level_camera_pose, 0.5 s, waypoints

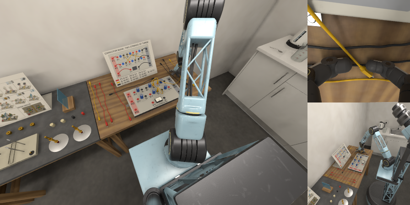R 253 784 811, 13 98 16, -51 -7 86, 23, tips 0 -24 158, 30 125 157, 0 22 160, -30 125 157. Base. Camera 790, 0 83 56, 100 0 0
R563696453513598516449493586023t500500500i500500500m500500500r500500500 B500500500

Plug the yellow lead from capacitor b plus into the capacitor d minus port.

R564697452513598516449492586016t500504500m500496501
